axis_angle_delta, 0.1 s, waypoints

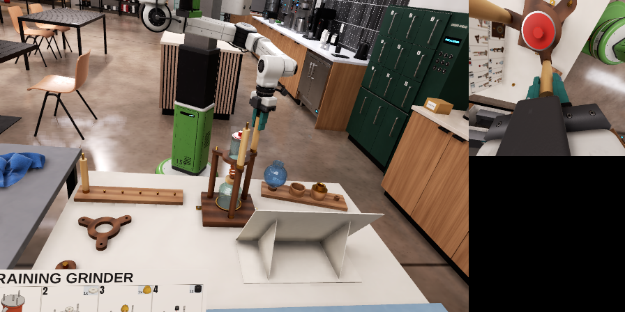R 369 500 375, 0 0 -100, -49 -87 0, 25. Base. Camera 1464 766 818, -85 -26 -47, -37 92 15

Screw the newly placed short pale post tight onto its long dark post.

position: 0.0 0.0 0.0; rotation: 0.00 0.00 -1.00 28.0; gripper: 0.0
base: 0.0 0.0 0.0
